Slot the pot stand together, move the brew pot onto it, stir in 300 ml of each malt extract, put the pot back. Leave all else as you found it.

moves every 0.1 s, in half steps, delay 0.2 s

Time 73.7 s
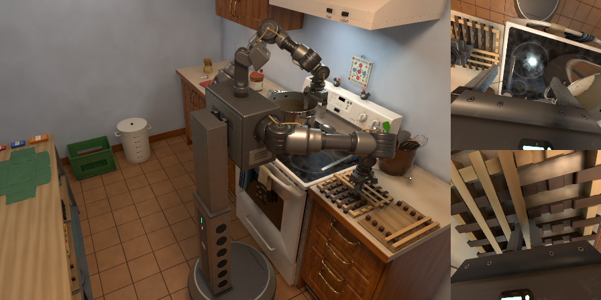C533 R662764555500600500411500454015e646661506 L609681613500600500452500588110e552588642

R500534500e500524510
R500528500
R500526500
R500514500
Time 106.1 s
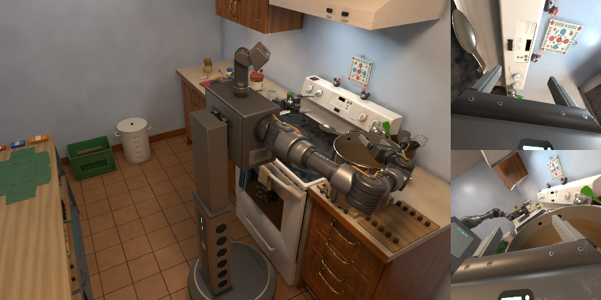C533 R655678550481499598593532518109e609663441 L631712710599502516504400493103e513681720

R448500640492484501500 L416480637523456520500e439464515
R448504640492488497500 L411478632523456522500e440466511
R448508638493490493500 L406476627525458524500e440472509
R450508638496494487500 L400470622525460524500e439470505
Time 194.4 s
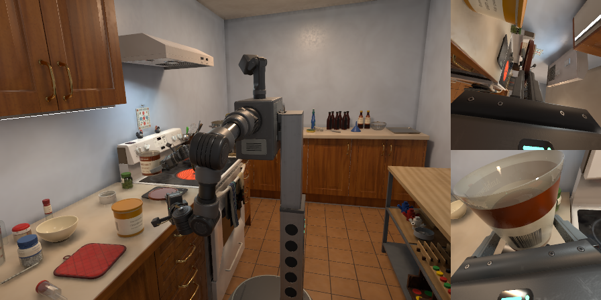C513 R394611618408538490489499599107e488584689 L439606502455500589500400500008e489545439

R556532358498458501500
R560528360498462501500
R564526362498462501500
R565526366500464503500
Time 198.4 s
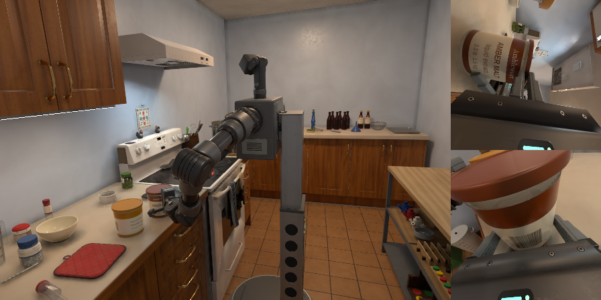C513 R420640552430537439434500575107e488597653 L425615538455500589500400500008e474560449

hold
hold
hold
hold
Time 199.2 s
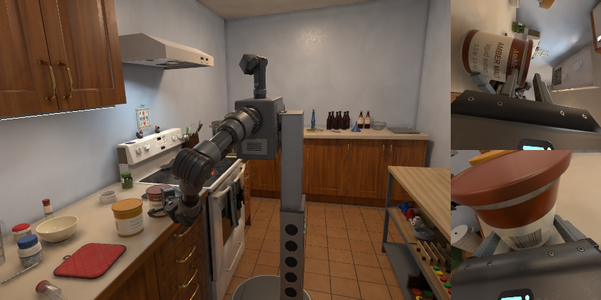C513 R420640552430537439434500575107e488597654 L425615538455500589500400500032e473560449

L504464489496500498500
L496448508491500494487
L480460537478500487500
L470488560463500480497
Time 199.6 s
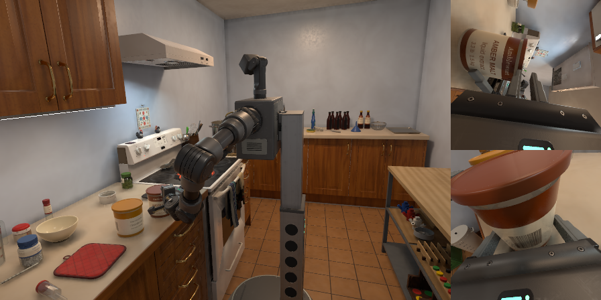C513 R420640552430537439434500575107e488597653 L426610536455502589499400502011e476556446

L465502566456500478500
L469506558459500478495
L479512538468500484500
L488520521480500490500
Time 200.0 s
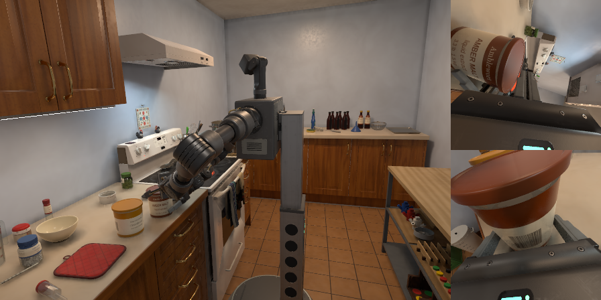C513 R420640552430537439434500575107e488597653 L420607548457529585487404526000e476549445

L494526509
L500530503
L503530500
L503528500
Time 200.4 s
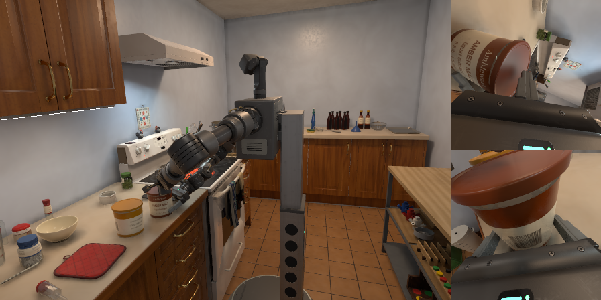C513 R420640552430537439434500575107e488597653 L418611552459542581481409537000e471549447

L503538500
L503544500
L501542502
hold
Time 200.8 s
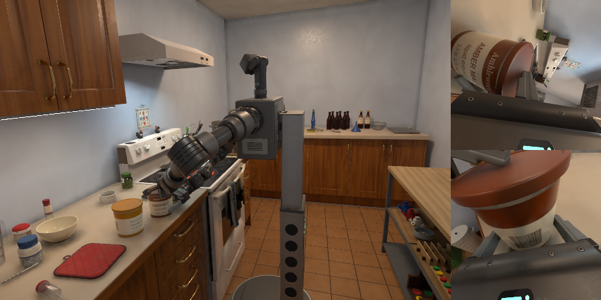C513 R420640552430537439434500575107e488597653 L418613552458539582484408535000e470551448

L501530502
L501516502
L501498502
L501480502
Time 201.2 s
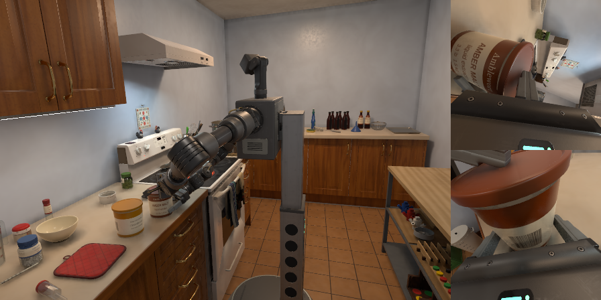C513 R420640552430537439434500575107e488597653 L418613552458538582484408534000e470551448

L501470502495502496500
L501468502
R501502502 L500482500
hold
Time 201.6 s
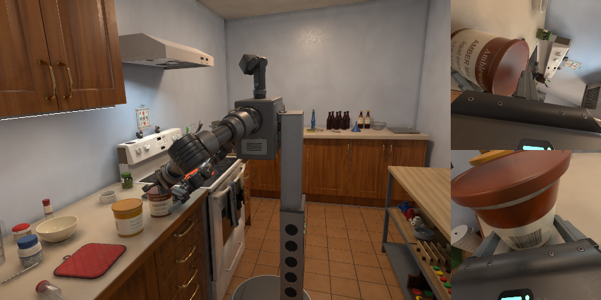C513 R420640552430537439434500575107e488597654 L418609552459542581482409538000e472549447

hold
hold
hold
R500508500500498500510 L509498488
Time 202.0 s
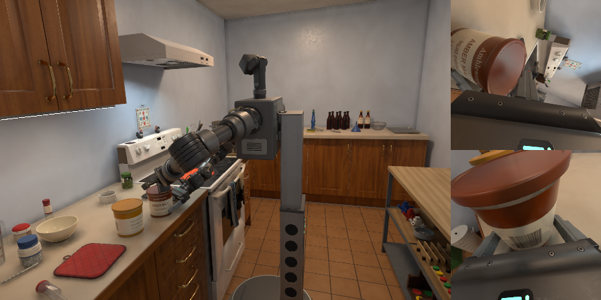C513 R420640552430537439434500575107e488597654 L418608552459542581481409538000e472548447

L515498474
R500508500502500499500 L524496449
R502500499 L532494433500500500510
R508500504 L539494423499502506508
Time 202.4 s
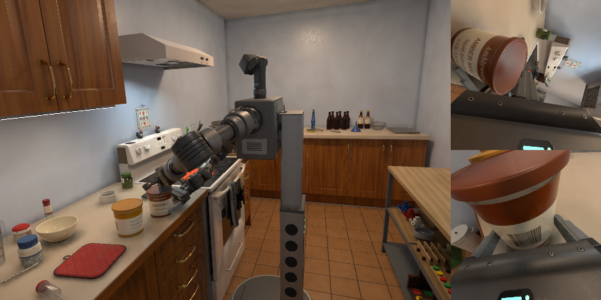C513 R420641552430537439434499575110e488597653 L420607549459542581481409538000e475547445

R514502512 L540498427496508511519
R520504517 L532508443490516520500
R525498524 L520518460487522530536
R534480532 L508528481483526540500
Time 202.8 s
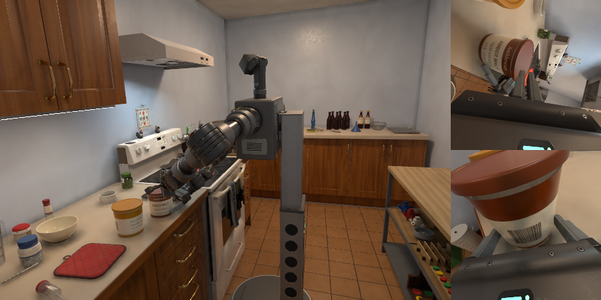C513 R422641553430538439434499575110e488597655 L428606533460542581487409541006e488540439

R541460542 L502536493480532550540
R549446546 L503540500477536560536
R552442549 L504542502473538568540
R553440550 L505542504473536573536
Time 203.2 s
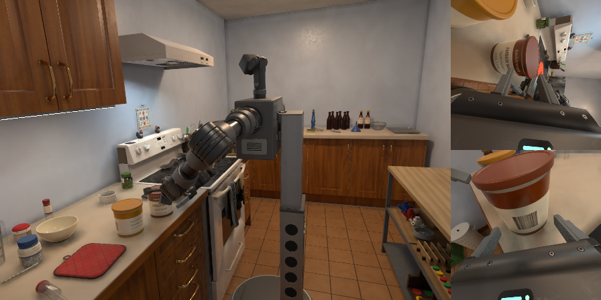C513 R430636560430538439434499575110e490598664 L429613529464540584524417550056e489540438

R553442548 L505542504473534573532
R547448542 L502538503473528570500
R539456536 L500534503473524568500
R528468527 L495530506476518558500
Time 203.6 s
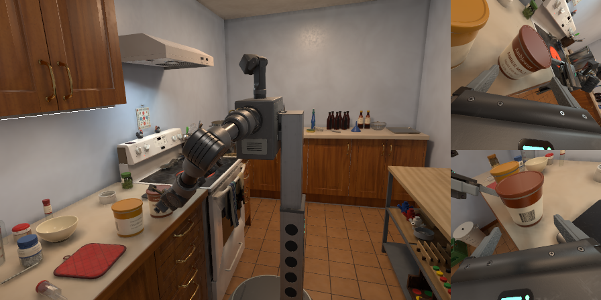C513 R440626569430538439434499575110e491595678 L430620530466538586567446551106e484544441

R519478518 L492526509479512548500e474516512
R509490508 L487522512484506535500e472518516
L482518516488504524500
L484520519
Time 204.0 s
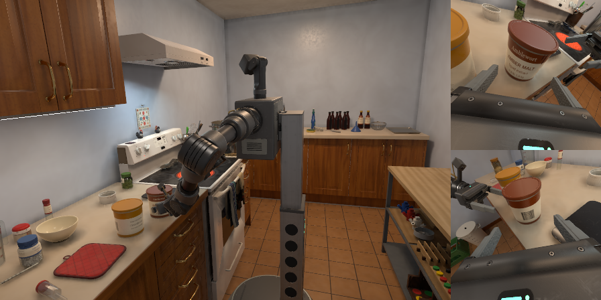C513 R446618575430538439434499575110e492593685 L429627531460537584589491546110e480549443

R500500500 L485516524498500504500
L486514528
L486514528
L492510519
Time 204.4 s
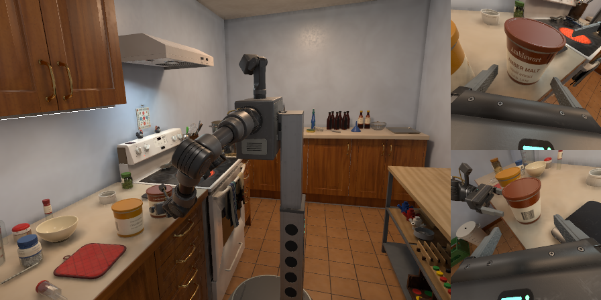C513 R446618575430538439434499575110e492593685 L426631536459537583590500545110e475553446

hold
hold
hold
hold
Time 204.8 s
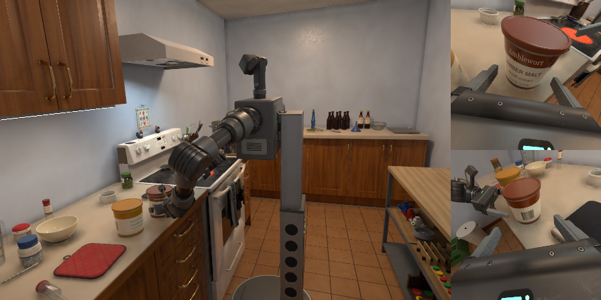C513 R446618575430538439434499575110e492593685 L424632539458537583589500545110e472555449

L496504511
L491510524
L486514535
L483516538
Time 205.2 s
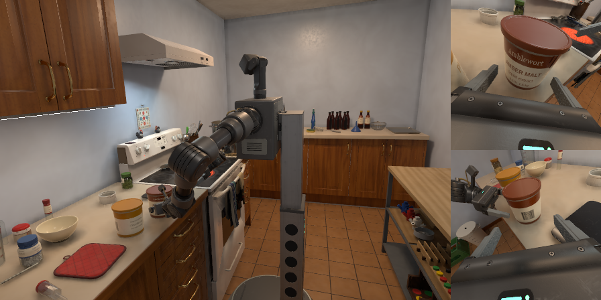C513 R447618575430538439434499575110e492593685 L424633540458537583589500545110e471556449

L485516534
L489516528
L490518520
L490520520
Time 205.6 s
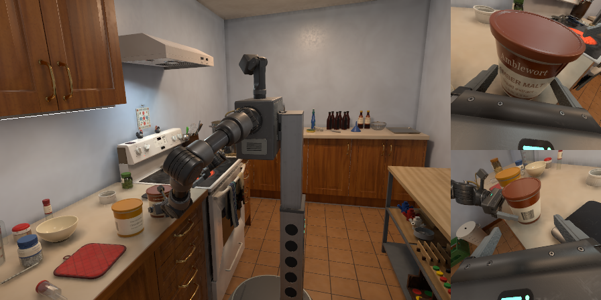C513 R446618575430538439434499575110e492593685 L421636547459537583589500545110e466560453

L490522523
L490524523
L492518519498502497500
L495514514498502497460
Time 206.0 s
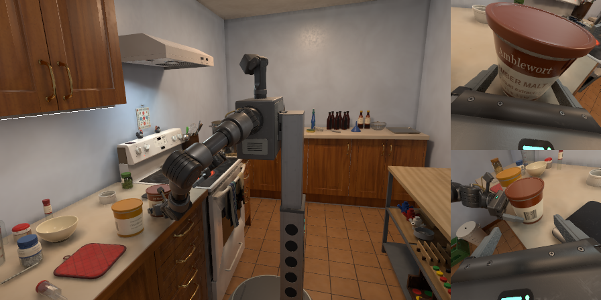C513 R447618574430538439434499575110e492593685 L419638550457536583589501545110e464564456

R497500502 L498508507498502497460
L500502503499500498460
hold
L500502500499500498490
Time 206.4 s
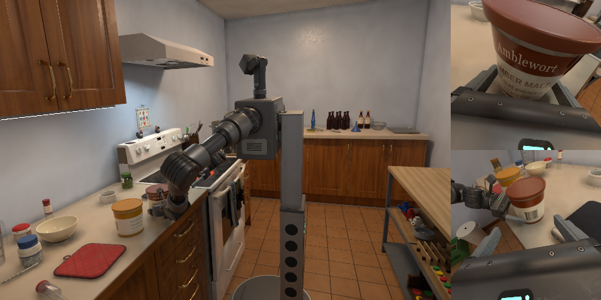C513 R446618575430538439434499575110e492593685 L418640552458536583589500545109e462565458

R500500500 L501502502499500498490
L501502502499500498490
hold
L500500500
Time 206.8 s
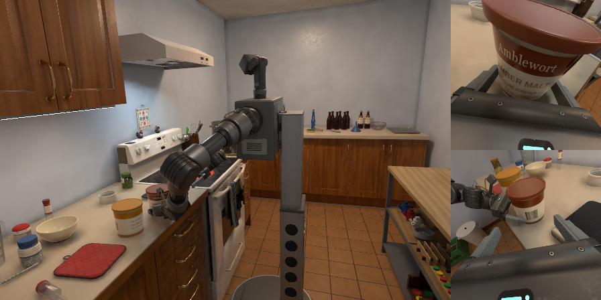C513 R446618575430538439434499575110e492593685 L418640552458537583589500545106e462565458

L500488500
L500474500
L500458500
L500452503
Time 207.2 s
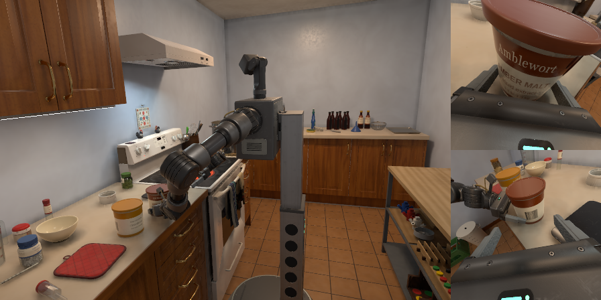C513 R446618575430538439434499575110e492593685 L419640552459538583589500545106e462565458

L504468502
L501484502
L500490500
L500492500
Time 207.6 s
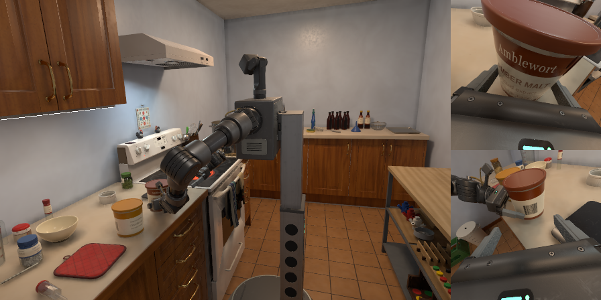C513 R446618575430538439434499575110e492593685 L418634552459538583589500545106e464560455

hold
L500494503502498503500
L492492506502492503500
L480490513504484502500
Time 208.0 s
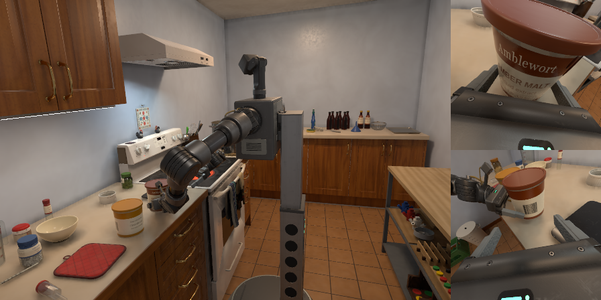C513 R446618575430538439434499575110e492593685 L418633552459538583589500545106e464560455

L467486520504474502500
L454484525503466500500e474522529
L438482527503456500500
L416480528501448502500
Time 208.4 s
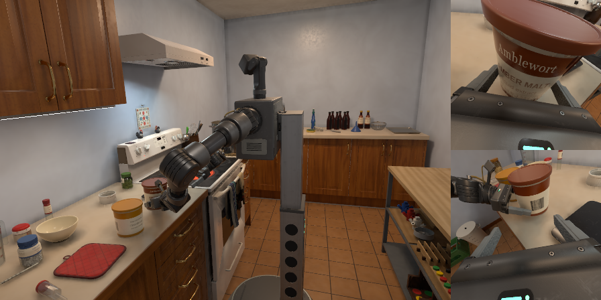C513 R446618575430538439434499575110e492593685 L413632555447537576582500557106e462562457

L396480525501442502500
L378480517502440503500
L362482506502440503500e444526585
L356484495501442502500
